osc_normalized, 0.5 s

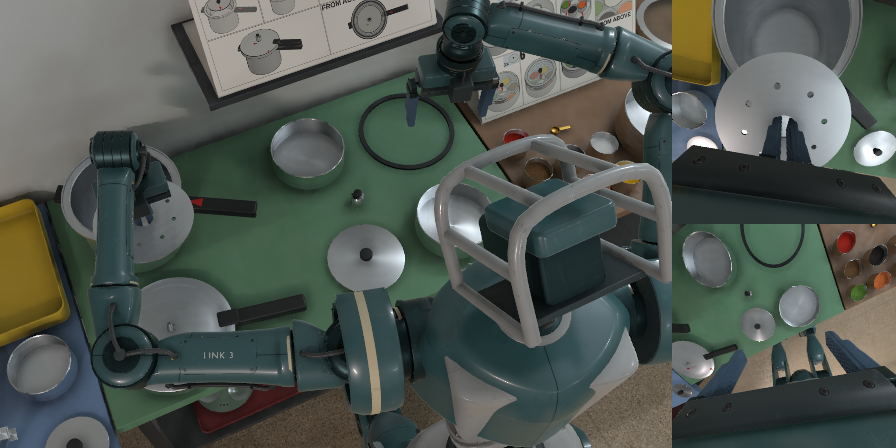R 417 6 365, 0 0 -100, 0 -100 0, 110. L 389 532 226, 7 3 -100, 24 -97 -1, 8. Base. Camera -321 321 1307, 51 -9 -86, -17 -99 0

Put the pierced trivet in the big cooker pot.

[0.000, 0.000, 0.000, 0.000, 0.000, 0.000, -1.00, 0.000, 0.000, 0.000, 0.000, 0.000, 0.000, 0.78, -0.020, 0.079, -0.009]
